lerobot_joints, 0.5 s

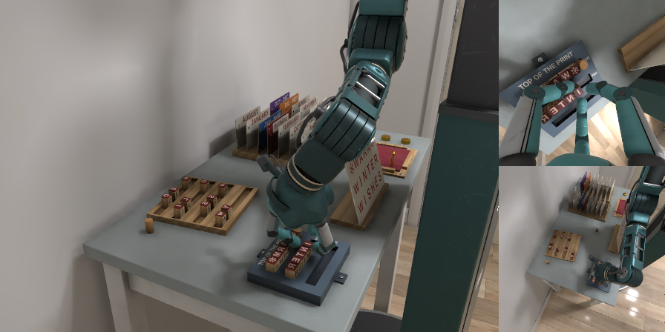R joints -105 15 69 -33 -90 -120, 57 307 49, 7 -42 -90, -79 -58 21, 23, tips 0 -23 152, 14 8 151, -17 10 152. Torso joints 825. Base. Camera -238 854 472, 55 -72 -43, -80 -60 -1
{"j1.pos": -104.5, "j2.pos": 14.5, "j3.pos": 68.8, "j4.pos": -33.5, "j5.pos": -89.7, "j6.pos": -120.2, "grip.pos": 16, "thumb_x.pos": 0.0, "thumb_y.pos": -22.9, "thumb_z.pos": 152.0, "index_x.pos": 14.2, "index_y.pos": 8.2, "index_z.pos": 150.6, "middle_x.pos": -17.3, "middle_y.pos": 10.0, "middle_z.pos": 152.0, "t1.pos": 825.2, "forward.pos": 0.0, "left.pos": 0.0, "turn_left.pos": 0.0}

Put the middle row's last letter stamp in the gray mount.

{"j1.pos": -97.2, "j2.pos": 9.2, "j3.pos": 80.5, "j4.pos": -33.9, "j5.pos": -90.8, "j6.pos": -130.9, "grip.pos": 15, "thumb_x.pos": 0.0, "thumb_y.pos": -20.4, "thumb_z.pos": 152.6, "index_x.pos": 18.1, "index_y.pos": 10.3, "index_z.pos": 152.8, "middle_x.pos": -18.2, "middle_y.pos": 9.9, "middle_z.pos": 152.8, "t1.pos": 825.2, "forward.pos": 0.1, "left.pos": 0.0, "turn_left.pos": 0.0}
